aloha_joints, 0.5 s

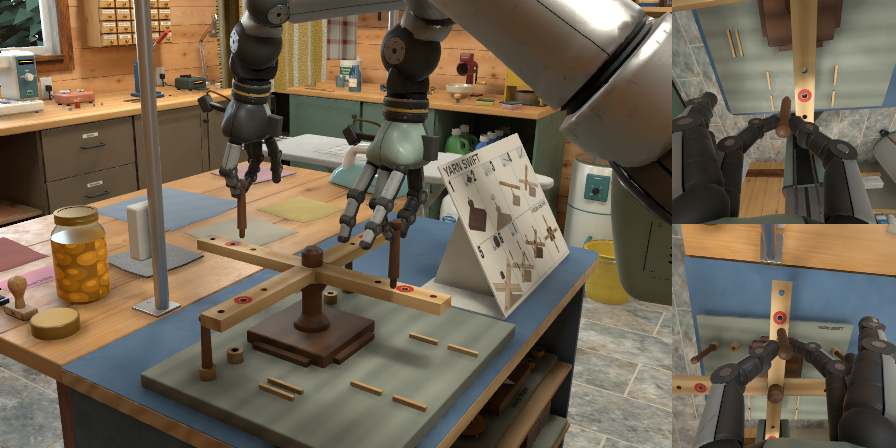R joints 116 7 -124 61 -72 26 -126, 702 -125 258, 19 -7 -98, -2 -100 7, 8, tips 0 -13 145, 23 85 142, 0 12 146, -23 79 144. L joints 126 3 -105 110 -69 29 -93, 406 -38 254, 2 6 -100, -33 -94 -7, 8, tips 0 14 145, 23 -78 145, 0 -12 146, -23 -88 140. Torso joints 810. Base. Camera 126 819 548, 38 -87 -31, -92 -40 2
[2.207, 0.050, -1.838, 1.917, -1.202, 0.511, -1.620, 0.06, 0.000, 0.014, 0.145, 0.023, -0.078, 0.145, 0.000, -0.012, 0.146, -0.023, -0.088, 0.140, 2.030, 0.121, -2.162, 1.065, -1.264, 0.454, -2.207, 0.06, 0.000, -0.013, 0.145, 0.023, 0.085, 0.142, 0.000, 0.012, 0.146, -0.023, 0.079, 0.144, 0.810, 0.000, 0.000, 0.000]

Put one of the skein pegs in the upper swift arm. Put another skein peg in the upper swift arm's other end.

[2.194, -0.002, -1.818, 1.887, -1.196, 0.500, -1.587, 0.00, 0.000, 0.005, 0.142, 0.023, -0.079, 0.145, 0.000, 0.001, 0.141, -0.023, -0.089, 0.140, 1.996, 0.052, -2.214, 0.923, -1.260, 0.510, -2.270, 0.00, 0.000, -0.005, 0.142, 0.023, 0.086, 0.142, 0.000, 0.001, 0.141, -0.023, 0.079, 0.144, 0.810, 0.000, 0.000, 0.000]
